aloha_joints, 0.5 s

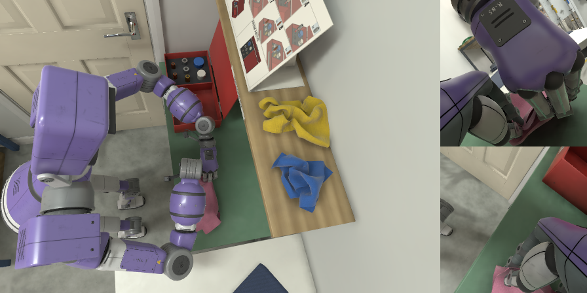R joints 79 21 -69 110 61 -94 -12, 378 5 45, 1 -42 -91, -2 91 -42, 0, tips 14 40 125, 21 50 125, 2 49 126, -12 46 121. L joints 79 43 -74 94 119 -42 -70, 461 9 46, 1 -42 -91, -2 91 -42, 0, tips 14 -42 124, 22 -53 125, 6 -52 127, -13 -47 122. Torso joints 418. Base. Camera 364 -247 1113, 15 34 -93, 98 -15 11
[1.381, 0.749, -1.287, 1.644, 2.080, -0.729, -1.223, 0.00, 0.014, -0.042, 0.124, 0.022, -0.053, 0.125, 0.006, -0.052, 0.127, -0.013, -0.047, 0.122, 1.385, 0.365, -1.209, 1.922, 1.058, -1.634, -0.217, 0.00, 0.014, 0.040, 0.125, 0.021, 0.050, 0.125, 0.002, 0.049, 0.126, -0.012, 0.046, 0.121, 0.418, 0.000, 0.000, 0.000]

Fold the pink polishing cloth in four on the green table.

[1.413, 0.765, -1.299, 1.682, 2.050, -0.726, -1.169, 0.00, 0.021, -0.080, 0.102, 0.019, -0.031, 0.114, 0.005, -0.038, 0.119, -0.013, -0.047, 0.122, 1.394, 0.361, -1.198, 1.943, 1.068, -1.648, -0.200, 0.00, 0.021, 0.081, 0.101, 0.018, 0.025, 0.112, 0.005, 0.036, 0.118, -0.011, 0.042, 0.119, 0.418, 0.000, 0.000, 0.000]
